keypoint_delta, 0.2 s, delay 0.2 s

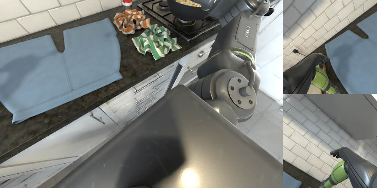R -105 130 601, -44 64 63, -37 -77 52, 96, tips 15 -12 123, 21 106 124, 4 106 125, -13 107 122, -28 104 102. L -516 221 177, 0 100 0, 64 0 -77, 96, tips 15 12 123, 21 -106 124, 4 -106 125, -13 -107 122, -28 -104 102. Base. Head -40 62. Camera 1257, 0 88 47, 100 0 0

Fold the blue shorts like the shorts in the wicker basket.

R501500501t500500500r500500500 L501500501500500499500500499 B504504535
